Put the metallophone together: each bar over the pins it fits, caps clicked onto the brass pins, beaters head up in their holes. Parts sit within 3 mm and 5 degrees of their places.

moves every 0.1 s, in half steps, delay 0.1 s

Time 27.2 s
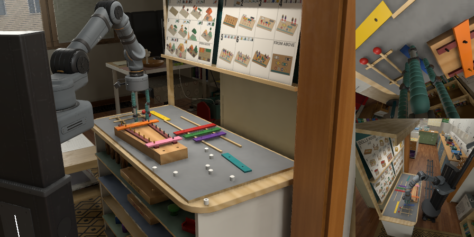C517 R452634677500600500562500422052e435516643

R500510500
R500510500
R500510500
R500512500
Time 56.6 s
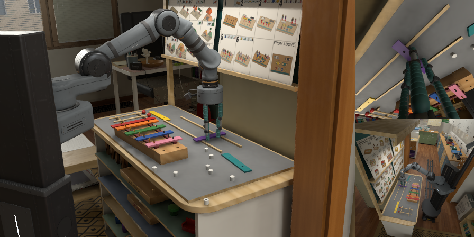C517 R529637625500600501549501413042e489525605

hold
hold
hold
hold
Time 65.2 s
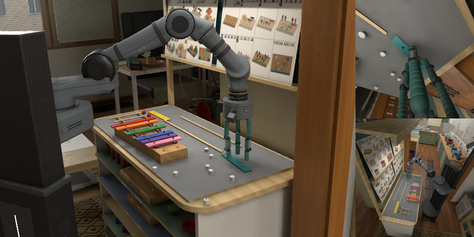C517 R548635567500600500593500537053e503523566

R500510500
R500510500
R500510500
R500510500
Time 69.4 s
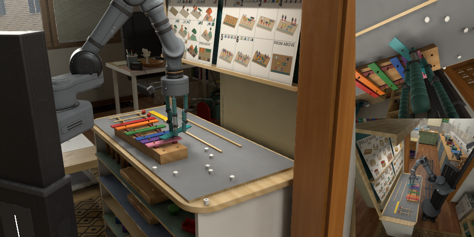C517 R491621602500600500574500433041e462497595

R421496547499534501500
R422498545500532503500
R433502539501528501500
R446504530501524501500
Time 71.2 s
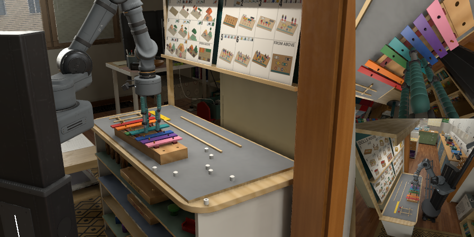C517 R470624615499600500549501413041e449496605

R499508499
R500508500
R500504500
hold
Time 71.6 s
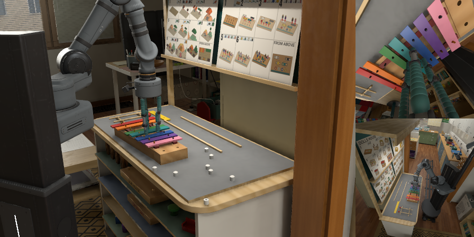C517 R470626615499600500549501413041e451497606

hold
hold
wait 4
R500500500500500500511
hold
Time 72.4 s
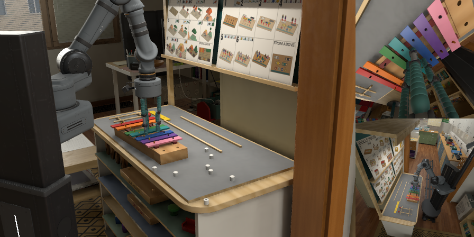C517 R470626615499600500549501413041e451497606

hold
hold
hold
hold
R500488500499502501500
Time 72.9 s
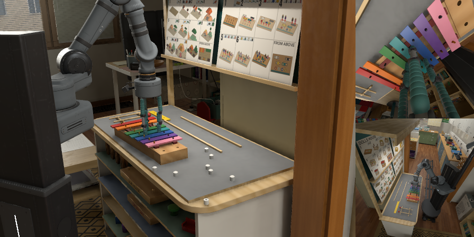C517 R470626615499600500549501413052e451497606

R500476503499506501500
R502476509500514500500
R506482519501524499500
R508488536500532500500
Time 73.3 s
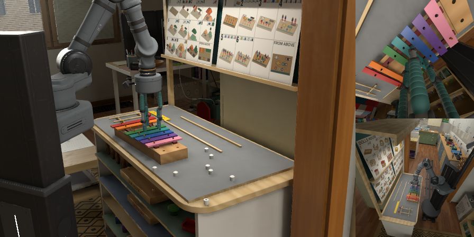C517 R470621617499600500539501408052e447494605

R510490550500536500500
R511494563500536500500
R512496570500536500500
R514500576500538500500
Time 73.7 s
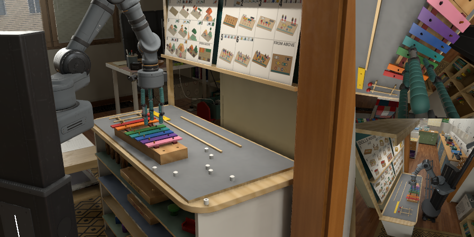C517 R472619628498600500516500401052e446496610

R514504579501538499500
R514506581501538499500
R513508583501538499500
R512510586501536499500
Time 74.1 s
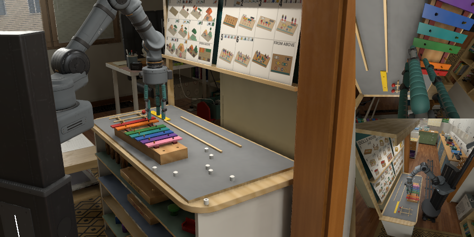C517 R475620648498600500482499402052e446504622

R511512587501536499500
R511514587501538499500
R509514588503538497500
R508516587503536497500
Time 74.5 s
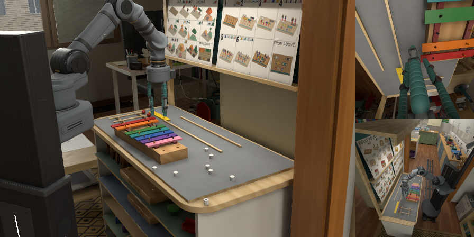C517 R477623665498600499458499409052e447511630

R507520585501536499500
R507522583501538499500
R506524581503538497500
R502526577503538497500
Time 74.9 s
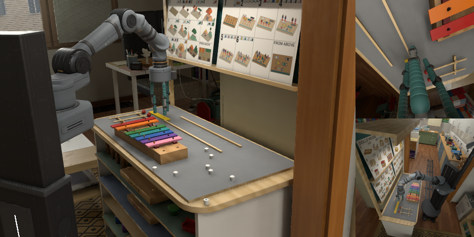C517 R478627683499600499434499425052e448524640

R498526569503536500500
R496524555503530500500
R495522537503524497500
R496516522503516497500
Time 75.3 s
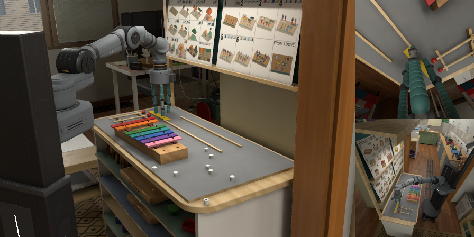C517 R477633697499600499417499444052e449541648

R498508513503508500500
hold
R501500501
hold
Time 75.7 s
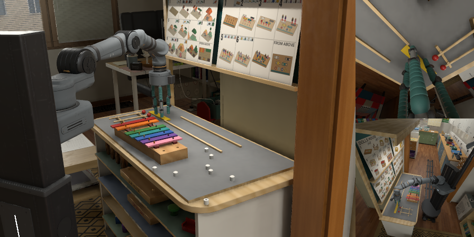C517 R476634699499600500414500449052e449545649

R499500501
hold
hold
hold
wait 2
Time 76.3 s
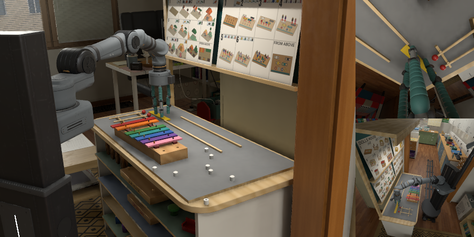C517 R476634699499600501414500449052e449545649

R497502500
R496504501
R499508501
R500510500
R501510499
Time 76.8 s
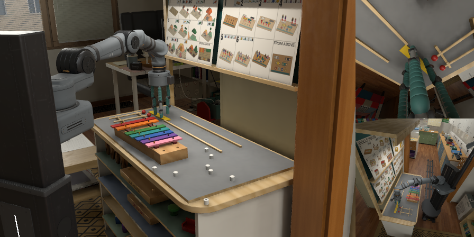C517 R476635699499600501414500449052e448546649

R500510500
R500510500
R500510500
R499510501
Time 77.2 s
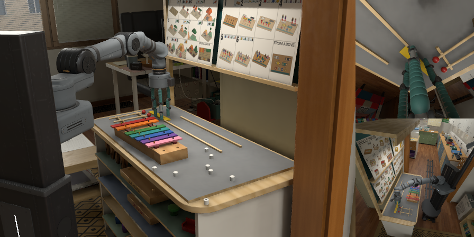C517 R476637699499600501414500449052e449547649

R499508501
hold
hold
hold
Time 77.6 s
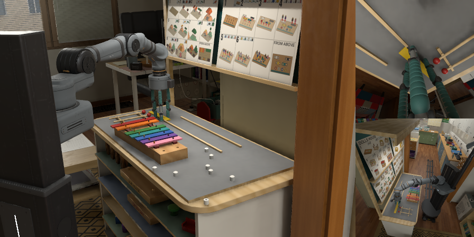C517 R476639699499600501414500449052e449548650

R500500500499500499481
hold
hold
hold
R501500499
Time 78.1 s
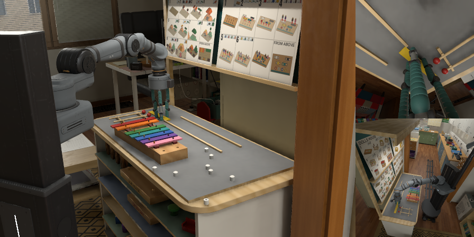C517 R476639699500600500414500449042e448548650

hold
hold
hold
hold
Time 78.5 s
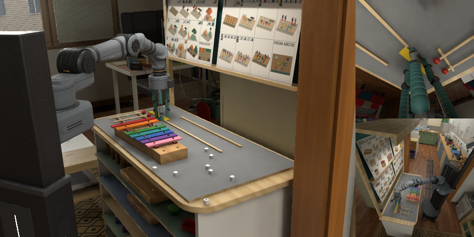C517 R476639699500600500414500449041e448549650

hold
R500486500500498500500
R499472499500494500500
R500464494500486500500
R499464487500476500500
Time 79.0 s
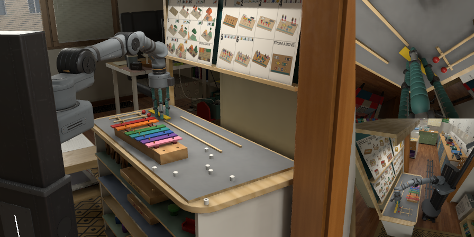C517 R476636699500600500415500447041e448546649

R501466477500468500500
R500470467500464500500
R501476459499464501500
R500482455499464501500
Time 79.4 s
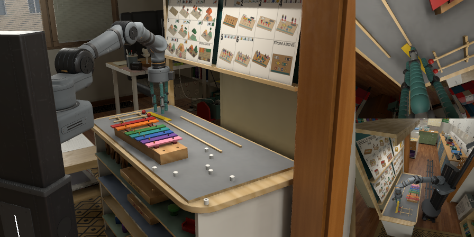C517 R476629695500600501430501429040e447534647

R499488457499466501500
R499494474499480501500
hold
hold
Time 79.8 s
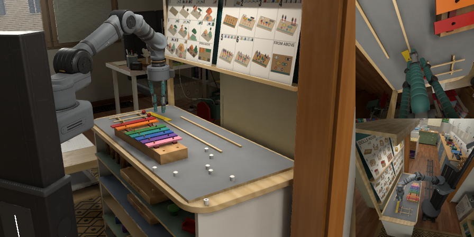C517 R476626686500600501448501415033e447525642

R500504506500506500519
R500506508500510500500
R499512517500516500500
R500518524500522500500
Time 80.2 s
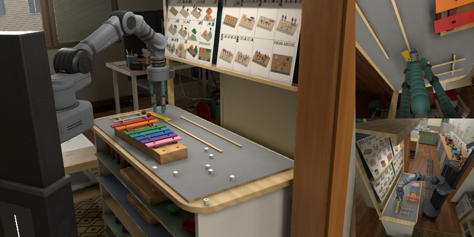C517 R476627687499600501444500417040e447526643

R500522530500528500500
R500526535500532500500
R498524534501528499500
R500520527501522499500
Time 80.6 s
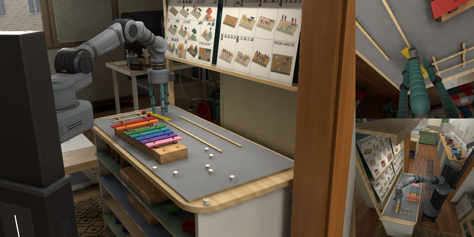C517 R476631694499600500429499430052e448536647

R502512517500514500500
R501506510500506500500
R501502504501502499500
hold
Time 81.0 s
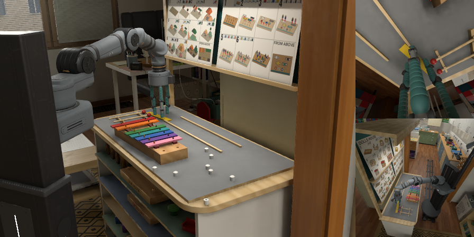C517 R476634698500600500421500439052e448543649

hold
hold
hold
R499502501
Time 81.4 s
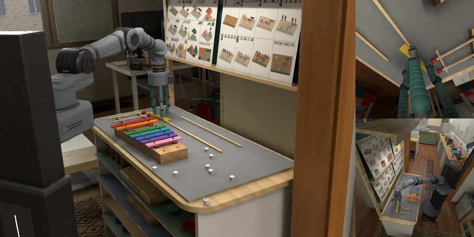C517 R476634698500600500421500439052e448542649

R496502501
R496504501
R499506501
R500510500
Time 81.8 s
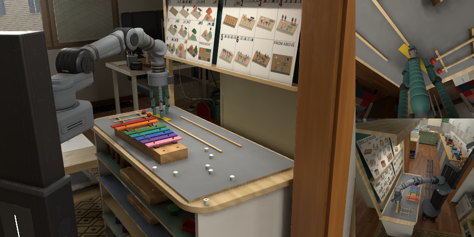C517 R475635698500600500421500439052e448542649

R500510500
R500510500
R500510500
R500510500
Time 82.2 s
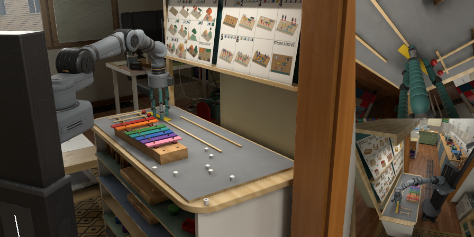C517 R475637698500600500421500439052e448544649

R500510500
hold
R500502500
hold
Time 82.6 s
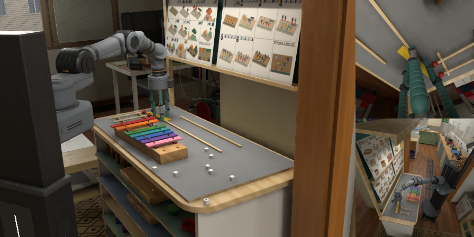C517 R475639698500600500421500439052e448545649

hold
R500500500500500500481
hold
hold
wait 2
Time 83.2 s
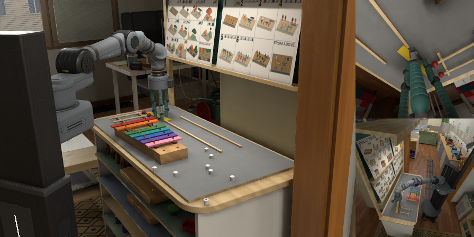C517 R475639698500600500421500439042e448545649

hold
hold
hold
hold
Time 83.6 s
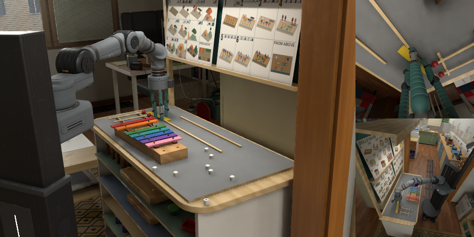C517 R475639698500600500421500439041e448545649

hold
R500484500
R500468500
R500454494500492500500
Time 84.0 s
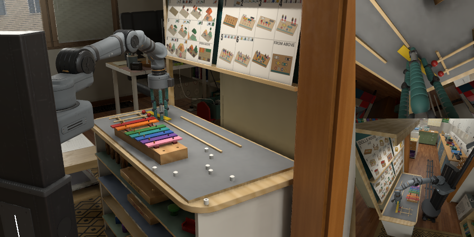C517 R475636698500600501421500439041e448543649

R499450487499482501500
R500452479499474501500
R502460469499468501500
R501472462500466500500
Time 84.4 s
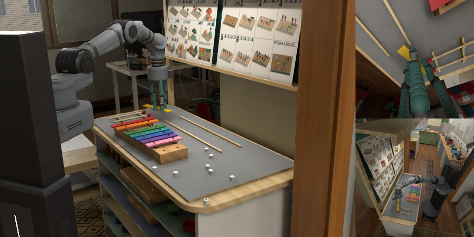C517 R475627695500600500431500427041e447535647

R500480455500464500500
R500486449499464501500
R497490446499464501500
R497494446497466500500
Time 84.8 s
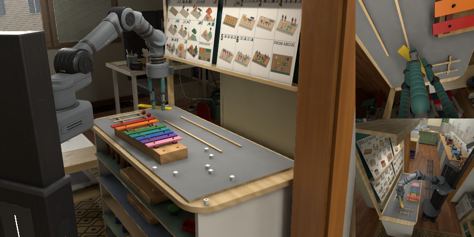C517 R475622685500600501454501411041e447522641

R494496446497466500500
R494496446499464501500
R496494445499464501500
R495494443499466501500
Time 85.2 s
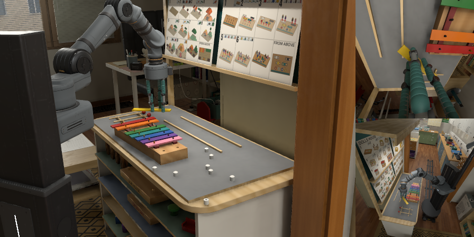C517 R474621671500600501484501401041e446511633

R492494443499466501500
R489492443499466501500
R488492441499464501500
R488494438499464501500
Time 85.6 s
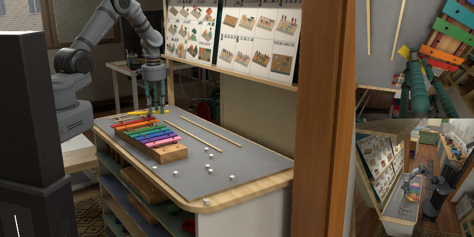C517 R472620658500600501511501401041e445504626

R486496440499466501500
R486500440499466501500
R485504438499466501500
R486506443499470501500
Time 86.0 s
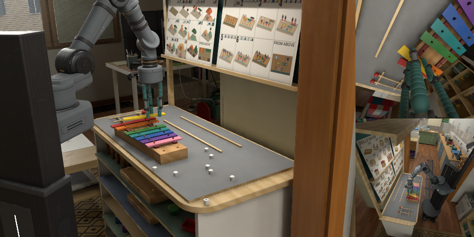C517 R469620644500600501537501407041e445499619

R488506454499478501500
R492506470499486501500
R495504480499492501500
hold
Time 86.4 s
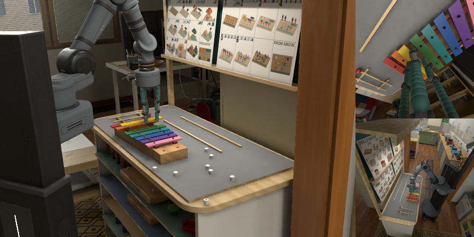C517 R468621637499600500548501412041e445497616

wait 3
R500500500
hold
hold
R500502500
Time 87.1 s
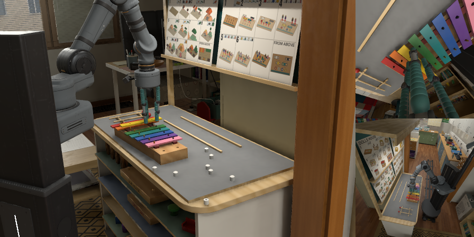C517 R468621637499600500548501413041e446497616

R499506501
R499508501
R500508500
R500510500
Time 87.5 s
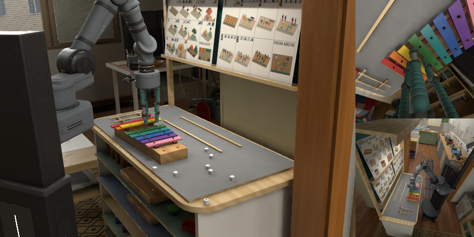C517 R468623637499600500549500413041e446498617

R500510500
R500510500
R500508500
R500506500
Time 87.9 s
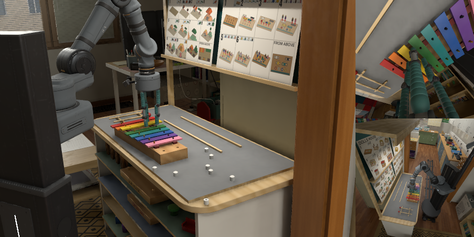C517 R468625637499600500548501413041e448499618

hold
R500500500
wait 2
R500500500501500499511
hold
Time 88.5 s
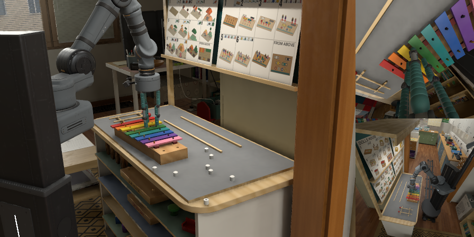C517 R468626637500600501548501413042e448499618

hold
hold
hold
hold
hold
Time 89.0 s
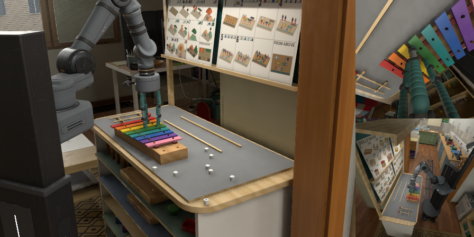C517 R468626637500600501548501413052e447499618

hold
R500488500
R503478497
R512478489
R524484481
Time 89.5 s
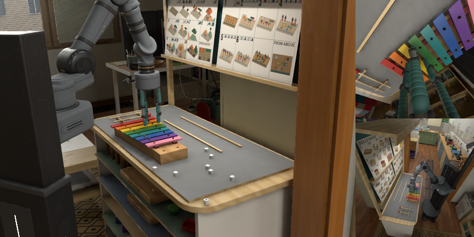C517 R468622636500600501549501413052e446498617

R551490465499500501500
R576494447
R587500438
R588506437
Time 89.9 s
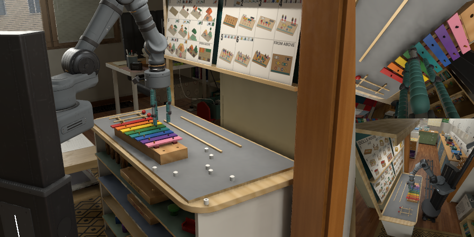C517 R483621626499600500549501413052e457497608

R586512437499500499500
R587516438
R584522438
R581528438
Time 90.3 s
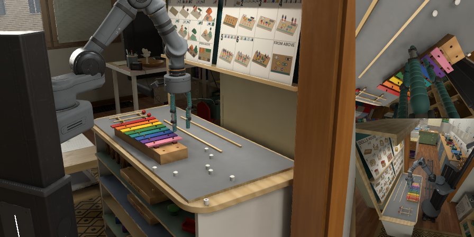C517 R500623614499600500549500413052e468501601

R577536436
R573538435
R561530442
R545520454
